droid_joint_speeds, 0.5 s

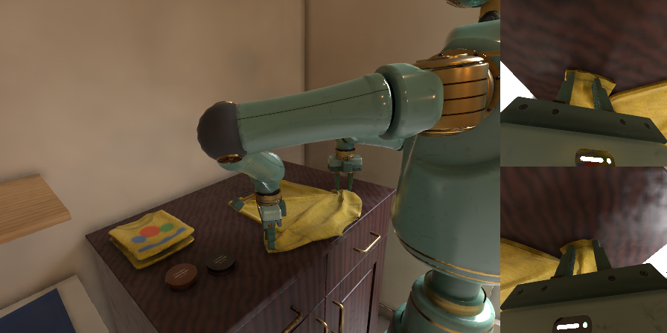R joints 34 30 -47 103 89 -127 -40, 406 -183 20, 0 0 -100, -73 -69 1, 33. L joints 87 48 -120 108 93 -69 -42, 387 244 20, -1 0 -100, 80 -60 0, 33. Torso joints 442. Base. Camera -78 726 487, 69 -63 -35, -69 -72 -6

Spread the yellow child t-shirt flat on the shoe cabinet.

[0.08, 0.05, -0.03, 0.08, 0.17, -0.10, 0.20, 0.70, 0.10, 0.05, 0.01, 0.09, 0.09, -0.08, 0.09, 0.70, 0.000, 0.000, 0.000, 0.000]
